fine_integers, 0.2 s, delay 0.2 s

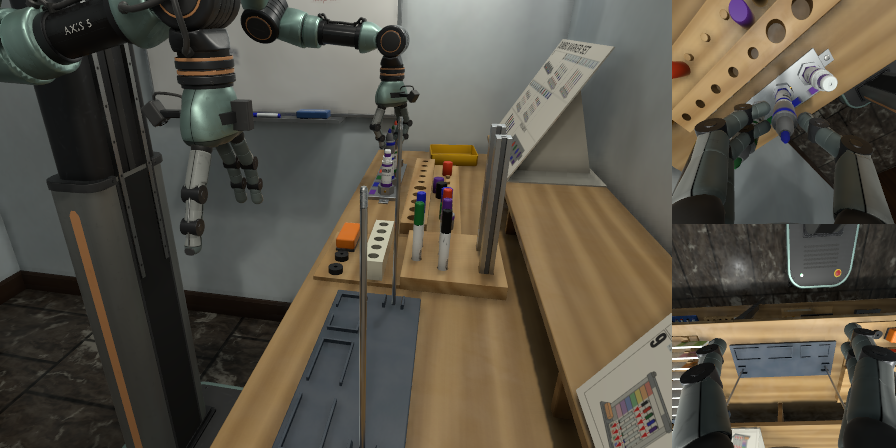R 243 -241 998, 0 0 -100, 0 100 0, 126, tips 0 -75 146, 12 74 147, -12 74 147. L 365 432 929, 0 -1 -100, -66 -75 1, 30, tips 0 24 146, 12 -23 146, -12 -23 146. Base. Camera 487 -690 1201, -21 89 -41, 97 22 -2
24277,-24063,99773,-1,-31399,28,12610,0,-7490,14558,1151,7364,14674,-1152,7364,14674,36457,43217,92937,29338,-11005,36,2978,0,2413,14581,1152,-2296,14647,-1152,-2254,14619,0,0,0

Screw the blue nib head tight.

24266,-24059,99772,-2,-31395,15,12610,0,-7487,14559,1151,7360,14675,-1151,7360,14675,36584,43117,92984,31167,3190,-65,2984,0,2461,14575,1151,-2284,14652,-1152,-2242,14625,-5,7,-1
